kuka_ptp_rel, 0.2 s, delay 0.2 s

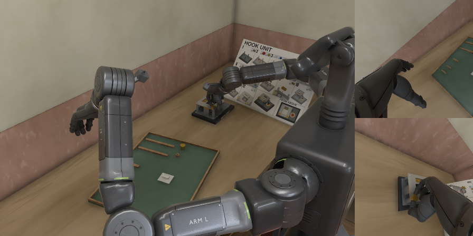R joints 90 56 -95 101 51 -74 80, 548 -323 65, -1 0 -100, 88 -47 -1, 7, tips 17 31 106, 18 64 107, 7 43 67, -10 41 59, -21 40 54. L joints 88 57 -41 101 71 -106 33, 480 333 326, 0 0 -100, -100 0 0, 96, tips 15 12 123, 21 -106 124, 4 -106 125, -13 -107 122, -28 -104 102. Torso joints 288. Base. Camera -126 750 845, 53 -65 -55, -78 -63 -1

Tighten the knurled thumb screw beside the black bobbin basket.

R: PTP_REL {A1 -1.07, A2 -6.26, A3 1.51, A4 -7.70, A5 3.34, A6 -10.95, A7 14.83}
R: GRIP(0.0)
R: SET_thumb({thumb_x 0.4, thumb_y 2.0, thumb_z -0.1})
R: SET_index({index_x 0.5, index_y -1.3, index_z -1.0})
R: SET_ring({ring_x 0.1, ring_y 0.7, ring_z -1.4})
R: SET_little({little_x -0.1, little_y 1.0, little_z -0.8})
L: PTP_REL {A1 -0.17, A2 0.11, A3 0.03, A4 0.17, A5 0.03, A6 0.09, A7 0.07}
SET_torso({t1 0.9})
